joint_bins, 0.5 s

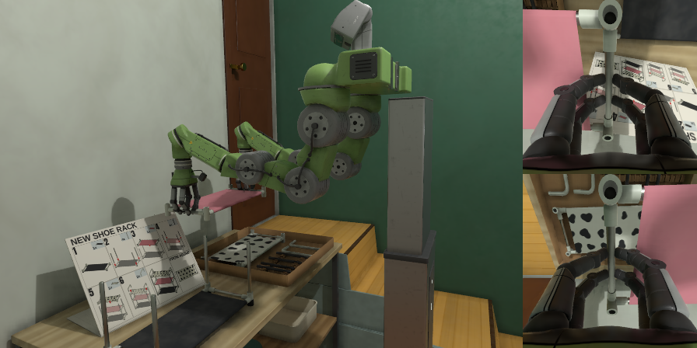R joints 7 22 59 38 104 165 7, 603 -262 1075, 1 0 -100, -1 100 0, 4, tips 18 -8 146, 18 13 146, -18 12 146, -18 -8 145. L joints -4 18 73 22 61 -149 -25, 600 162 1073, 1 -1 -100, -1 100 -1, 4, tips 18 8 145, 18 -12 145, -18 -12 146, -18 8 145. Torso joints 772. Base. Camera -256 1183 1373, 47 -87 -14, -88 -47 -3

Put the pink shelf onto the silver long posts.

81 83 191 110 129 127 177 0 128 128 128 128 128 128 128 128 128 128 128 128 176 99 161 130 144 110 95 0 128 128 128 128 128 128 128 128 128 128 128 128 128 128 128 128
